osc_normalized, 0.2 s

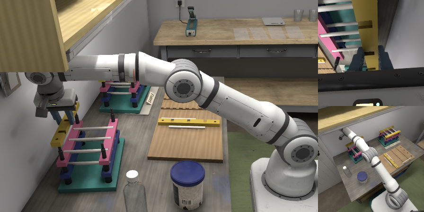R 760 40 185, 5 -35 -94, 99 14 0, 28. Base. Camera 307 855 706, 16 -86 -49, -99 -15 -6

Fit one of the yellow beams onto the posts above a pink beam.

[0.000, 0.000, -0.053, 0.003, -0.005, 0.000, 1.00, 0.000, 0.000, 0.000]
